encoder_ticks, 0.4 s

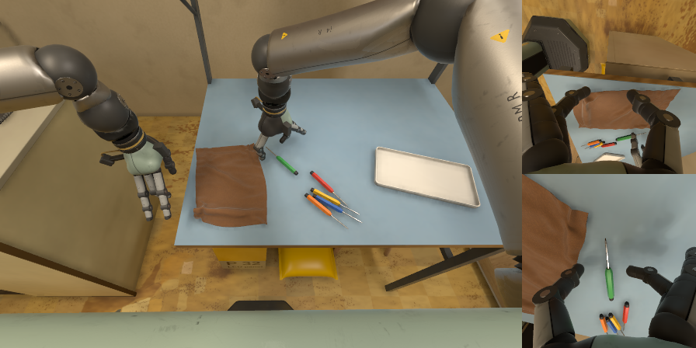R joints 109 2 -130 77 -57 25 -144, 602 -45 36, 3 -5 -100, 64 -77 5, 61, tips 0 -48 145, 23 103 129, 0 32 132, -23 102 130. L joints 106 56 -110 119 -71 9 -26, 459 232 71, 0 -18 -98, 100 2 0, 54, tips 0 36 145, 23 -101 131, 0 -36 147, -23 -102 129. Torso joints 681. Base. Camera 128 1 577, 57 -1 -82, -1 -100 0
3287,2069,565,2921,1399,2327,406,61,0,-48,145,23,103,129,0,32,132,-23,102,130,3254,2686,794,3403,1246,2150,1751,54,0,36,145,23,-101,131,0,-36,147,-23,-102,129,681,0,0,2048

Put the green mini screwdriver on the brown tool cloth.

3285,2070,563,2920,1401,2327,403,33,0,-32,129,23,102,130,0,15,131,-23,102,129,3254,2686,794,3403,1246,2150,1751,54,0,37,145,23,-104,128,0,-36,146,-23,-102,130,681,0,0,2048
